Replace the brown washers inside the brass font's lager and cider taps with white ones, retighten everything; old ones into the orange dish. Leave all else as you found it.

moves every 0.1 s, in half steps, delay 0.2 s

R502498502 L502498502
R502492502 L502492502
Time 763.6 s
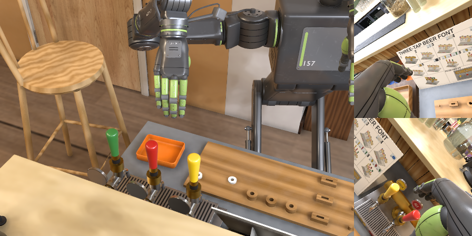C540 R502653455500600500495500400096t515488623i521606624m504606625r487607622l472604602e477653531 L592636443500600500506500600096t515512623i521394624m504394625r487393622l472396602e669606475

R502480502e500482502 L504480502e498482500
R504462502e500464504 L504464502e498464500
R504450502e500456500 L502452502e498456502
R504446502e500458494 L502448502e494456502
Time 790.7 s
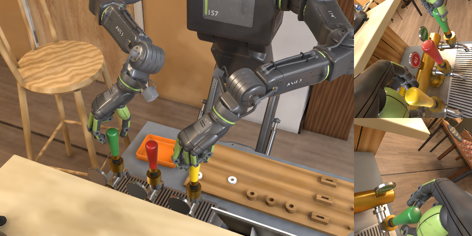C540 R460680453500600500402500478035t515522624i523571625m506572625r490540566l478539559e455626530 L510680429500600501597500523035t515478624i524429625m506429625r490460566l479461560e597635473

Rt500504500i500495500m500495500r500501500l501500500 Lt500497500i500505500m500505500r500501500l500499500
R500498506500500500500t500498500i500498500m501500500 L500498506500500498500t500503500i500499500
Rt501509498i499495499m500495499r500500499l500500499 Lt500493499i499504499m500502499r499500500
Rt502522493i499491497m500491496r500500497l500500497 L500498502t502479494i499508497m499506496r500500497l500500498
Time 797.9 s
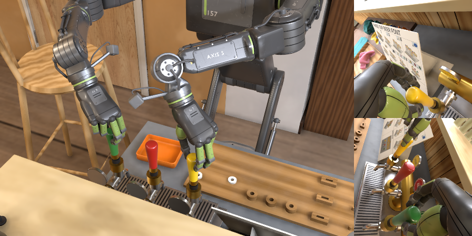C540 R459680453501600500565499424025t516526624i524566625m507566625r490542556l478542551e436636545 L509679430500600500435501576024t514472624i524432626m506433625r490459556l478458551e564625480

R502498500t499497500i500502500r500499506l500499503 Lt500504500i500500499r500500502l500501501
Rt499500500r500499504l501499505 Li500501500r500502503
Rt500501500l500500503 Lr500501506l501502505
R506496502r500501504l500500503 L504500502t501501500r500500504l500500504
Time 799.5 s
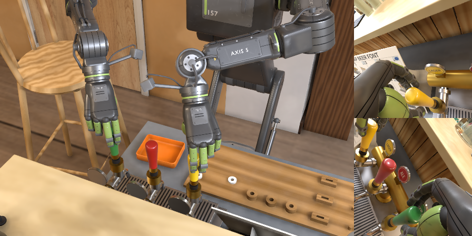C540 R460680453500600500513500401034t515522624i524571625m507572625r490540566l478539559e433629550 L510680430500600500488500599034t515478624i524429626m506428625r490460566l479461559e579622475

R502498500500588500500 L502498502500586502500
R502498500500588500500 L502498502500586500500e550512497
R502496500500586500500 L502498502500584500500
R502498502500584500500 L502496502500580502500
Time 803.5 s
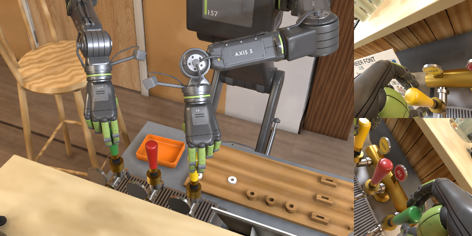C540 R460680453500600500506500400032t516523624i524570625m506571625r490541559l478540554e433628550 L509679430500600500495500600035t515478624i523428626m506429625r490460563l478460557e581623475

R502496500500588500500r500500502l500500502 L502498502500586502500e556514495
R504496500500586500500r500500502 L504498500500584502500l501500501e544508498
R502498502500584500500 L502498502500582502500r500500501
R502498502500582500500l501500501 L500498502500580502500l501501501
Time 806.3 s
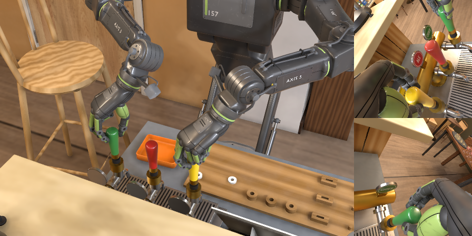C540 R460680453499600500410500457021t515528624i523564625m505564625r490542557l478542551e451623534 L509680430500600500590500543021t515471624i524434625m507436625r490458557l478459551e599631473

R500496504500414500500 L500494504500414500500
R500496504498412500500 L500494504500412500500
R500496504498414498500e466512536 L500494502500414500500
R500496502500416498500 L500494502500414500500
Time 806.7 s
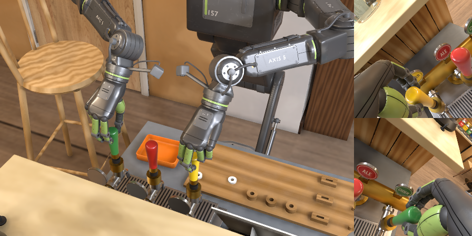C540 R460680453499600501453500412021t515528624i523564625m505564625r490542556l478542551e439623544 L509680430500600500548500588021t515471624i524434625m507436625r489458556l478458551e597624473

R498496502500420500500 L500494502500416498500
R500496502500422500500 L502494502500418498500
R500496502500422498500 L502494504502420500500
R502496502500420498500 L502492504502420500500e413508526
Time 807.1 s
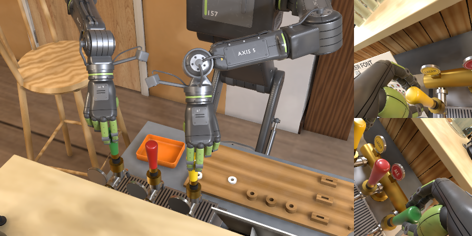C540 R459680454499600500506500400021t515528624i523564625m505564625r490542556l478542551e433627550 L509679430500600499494500600021t515471624i524434625m507436625r489458556l478458551e583622475

R502496502498426500500t500521494i499489497m500489496 L502492504500428500500t504478493i498511497m499510496r500499500
R504496504498456500500t500506499i500497499m500497499 L502492504500456500500t501493498i499503499m500503499r500499500
R504496504500484500500t500499500i500501500m500501500 Lt500501500i500499500m500499500r500501500
Rt500497500i499504500m500503500 Lt500503500i500497500m500497500r500501500
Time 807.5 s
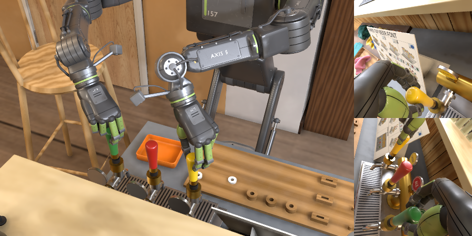C540 R459680453500600500563500422022t515527624i524564626m505564625r490542556l478542551e435635546 L509679430500600499437500578022t515471624i524434626m507435625r490457556l478458551e566624479

R504498502500508502500t500495500i499506500m500505500e502492498 L504494504500508500500t500505500i500495500m500495500
R502498502500538502500t500495500i500506500m501506500r500498503l500499501e487480515 L504500502500536500500t500505500i500495500m500494500r500501502l500501501
R500498502500566500500t500498500i501503500m501504500r500498506l501498505 L504502500500566498500i500498500m500496500r500501506l500502503
R502498500500578500500l500498504 L506500502502578500500t500501500m500499500l501502506
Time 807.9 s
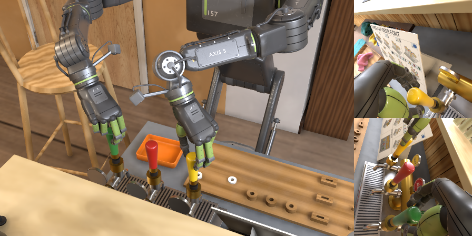C540 R459680454500600500560500420031t515523624i523569626m505569626r490542556l478542551e436635546 L509678430500600499440500580031t515476624i524429626m507431626r490458556l478458551e565624480

R504498500500580500500t500501500l501499506 L504500502502578500500i499501500l501501503
R506496500500580500500r500500502 L504500500500578502500r500500502l501502503e569500485
R504498502500584500500r500500502l501500504e515496481 L502500502500582502500r500500502l501501503
R502498500500586500500r500500502l500500502 L502498502500586500500r500500502
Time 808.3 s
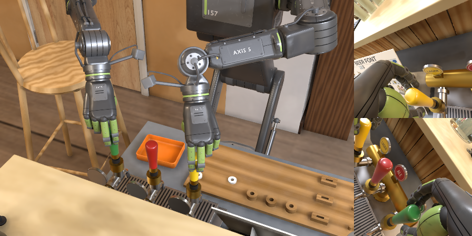C540 R459680454500600500507500400035t515522624i524571626m506572626r490540562l479539557e433628550 L509679430500600500494500600035t515478624i524429626m507429626r490459562l478460556e580622475

R500498500500588500500r500500502 L502498502500586500500r500500502e560514495
R502496500500586500500r500500502 L502498502502584502500r500500502l500500501e544514496
R504498502500584500500 L502498502502582502500l500500501
R502498502500582500500 L502498500500580502500
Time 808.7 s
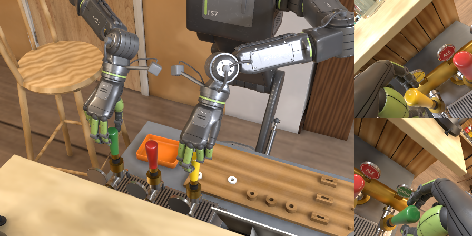C540 R459680453500600500445500416034t515522624i524571626m506572626r490540565l478539560e437625545 L509679430501600500555500583034t515478624i523429626m507429626r490459565l479461558e595623474

R500498502500580500500 L502498500500580502500
R502498504500578500500 L500498502500578500500
R502500504502580500500e579510448 L500498504498580500500
R502498504502564500500t500511500i500494500m500489500 L500498504498566500500t500489500i500506500m500506500
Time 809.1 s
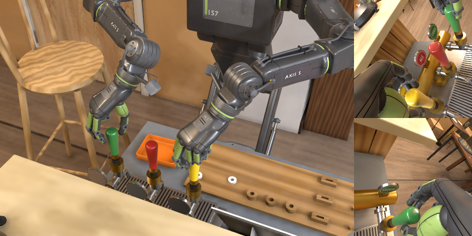C540 R459679453500600500407500463034t515522624i524571626m506572626r490540566l479539560e449625535 L509679430500600501593500537034t515478624i523429626m507429626r490459566l479461559e599630473

R502496504500532502500 L500498504500534500500
R500498504t500505500i500494500m500494500 Lt500495500i500506500m500506500
Rt500505498i500497499m500496498 Lt501496499i500504499m499503499
Rt501517495i499492498m500491496r500500498l500500498 Lt502484495i499509497m499508496r500500498l500499498
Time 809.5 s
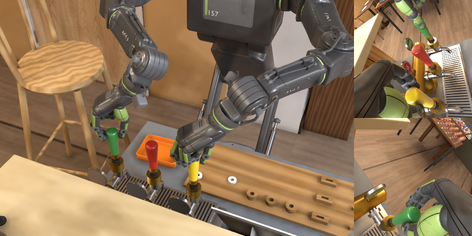C540 R460679453500600500400500500024t515527625i524567626m506566627r490540566l479539560e461626527 L509679430500600501600500501025t515472625i524432626m507432626r490459566l479461559e593635473

Rt503529490i498488496m500486494r500500497 Lt503472489i498513495m499512494r500500497l501500497
R500498502500484500500t503533487i498485495m500484492r500500497l501500497 L500496502498484500500t503469487i498515495m500514494l501499497
R500498504500452498500t502525491i498489496m499487494r500500497 L500496502498454500500t503470488i498516495r500500497l501499497e526478499
R498496506500430498500t502522493i498490497m499488495r500500497l501501498e436486541 L500496504500430500500r500500497
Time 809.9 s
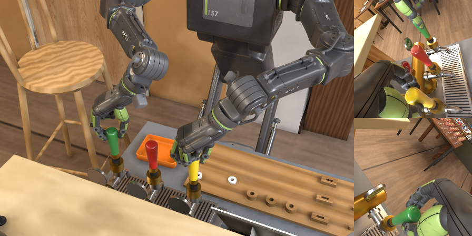C540 R460680453499600500400499498022t515528624i524565625m506565626r490540563l478539558e461626527 L509679430500600501600500502022t515471624i524434625m506434625r490459563l479461557e593635473

R498496506500424500500t502524492i498489497m499487495r500500497l501500498 L500496506500422500500m499515494l500500498
R498498504498422500500r500500497l500500498 L500496504500422500500r500499497l500500498
R500498502498420498500t501527490i498487496m500486494l500500498 L500496502500420500500e492478504
R500498502500416500500t501530488i498486495m500485493r500501497l500500498e450504548 L500496504500414500500r500499497l500499498e474504499
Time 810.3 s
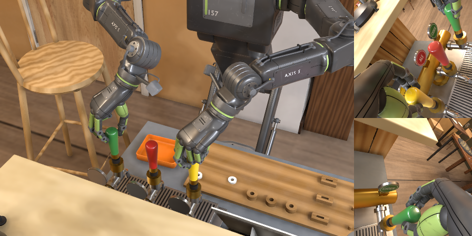C540 R460680453500600501410500456022t516528624i524566625m506565626r490540561l479540555e449624535 L509679430500600500590500544022t514471624i524434625m507434625r490459561l479460554e599628473

R500498502500414500500t502531488i498485495m500484493l500501498 L500496504500412500500
R500498502500414498500l500501498e462510542 L500496502500412500500
R500498504500414498500r500501499 L500496502500414500500t505470488r500499498l500499499
R500498504500418500500 L500496502500416500500
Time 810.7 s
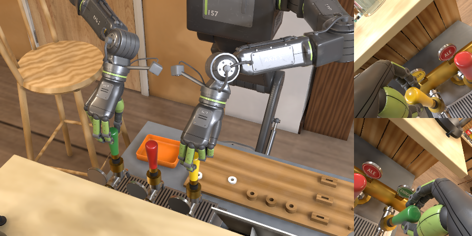C540 R459680453500600500461500408021t516529624i525565625m506565626r490541557l479541552e437625545 L509679430500600500539500592022t514471624i524434625m506434625r490458557l478459552e595626473

R500498502498420500500 L500496502500418498500
R502498502498422500500t501528489i497487496m499485494r499501499l500501499 L502496502502420498500
R502498502500420500500t500522492i498490497m499488495 L502496502502420500500e415502524
R502498502500420500500t500520494i498491498m499489496 L502496502500422500500t505473490i497514496m499513495
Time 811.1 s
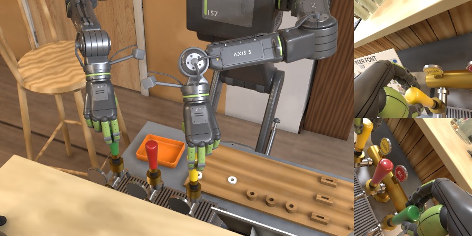C540 R459679453500600500522500402021t516529624i525565625m506565626r490542556l478541551e432630550 L509679430500600500478500598022t514471624i524434625m506434625r490457556l478458551e581625475

R504496504500442500500t500509498i499496499m500495498 L502496504500444500500t502487496i499507498m500506498
R504498504500474500500t500499500i501500500m501500500r501499501l500499501 L502496504500476500500t500501500i500499500m500499500
Rt500498500i501502500m501503500 Lt500502500i500498500m500497500
Rt500496500i500504500m500505500 Lt500504500i500496500m500496500
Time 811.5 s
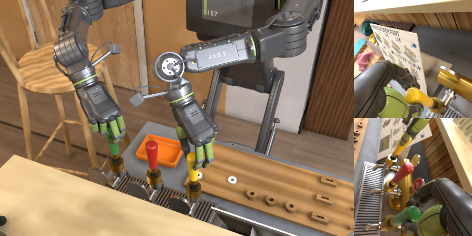C540 R459679453500600500564500423023t516527625i524566625m506565626r490542556l478542551e436636546 L509679430500600500436500576023t514472624i524434625m506434625r490457556l478458551e565626479

Rt499495500i499506500m500506500r500499502l501500501 Lt500506500i500495500m500495500r500502502l500501501
Ri499503500r499501504l500500501 Lt501505500m500497500r500502506l500501503
Rt499498500m500502500r499499505l501498505 Lt501502500i499499500m500499500r500500505l500501503
Rt499500500l500499504 Lr500501503l501502506
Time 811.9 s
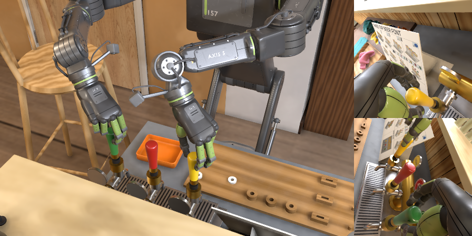C540 R459679454500600500565500424033t516523625i524571626m506571626r491541558l478541552e436637545 L509679430500600500435500576033t514477624i524429625m506428625r490459557l478459552e564626480

Rm500499500r500500502 Lm500501500r500500502l501501503
R506496500r500500502l500500502 L506500500r500500502l500500503
Rr500500502 Lr500500502l500500502
R504498500r500499503l501500502 L506500500r500500502
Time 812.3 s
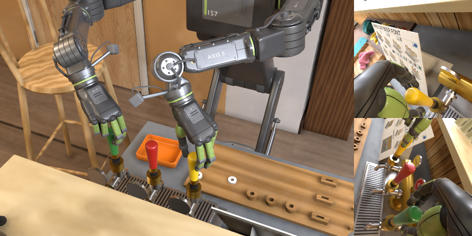C540 R459680454500600500565500424035t515522625i524571626m506572626r490541562l478540556e436637545 L509679430500600500435500576034t515478624i524429625m506428625r490459562l479461557e564626480

Rr500500502 Lr500500502
Rr500500502l501500501 Lr500500502l501500501
R502496502500504500500l500500501e500494498 L502498502500504500500
R502496502500530500500e487486517 L502498502500530500500
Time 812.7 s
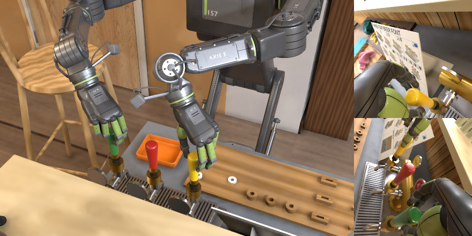C540 R460680453500600500565500424034t515522625i524571626m506571626r490540565l479540558e437637545 L509679430500600500435500576034t515478624i523429625m506429625r490459565l478461559e564626479

R502496502500562502500 L504498502500560500500
R504500502500576502500 L506498502500576500500e577486480
R506498502498578500500e493462514 L504498502500578502500
R504496502500580500500 L504496502502578502500
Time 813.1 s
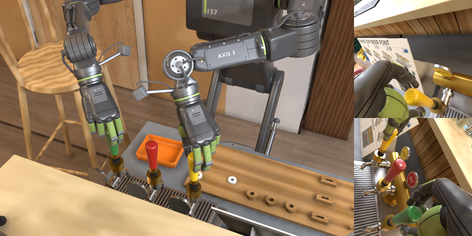C540 R459680453499600500539501408034t515522625i524571626m506571626r490540566l478540559e434633548 L509679430500600500461500592034t515478624i523429625m506429625r490459566l479461559e571625477

R502494500500584500500 L502494500500582502500
R502500500500588498500 L502502502500586500500
R502498498498588500500 L500500502500586500500e558516495
R502496500500586500500 L502498502502584502500e548508498
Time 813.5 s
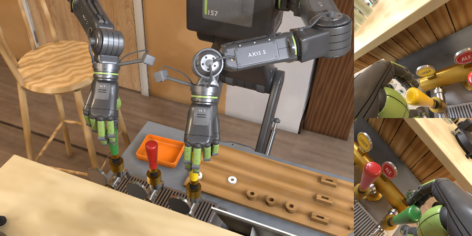C540 R460680453500600501479500402034t515522625i524571626m506571626r490540566l478540559e434625549 L509679430500600500522500598034t515478624i523429625m506429625r490459566l479461559e588624474

R502498502500586500500 L502496502502584502500
R502496502500584500500 L502496500500582502500
R502498502500580500500 L500500500500578502500
R502498502500578500500 L500498500498578500500
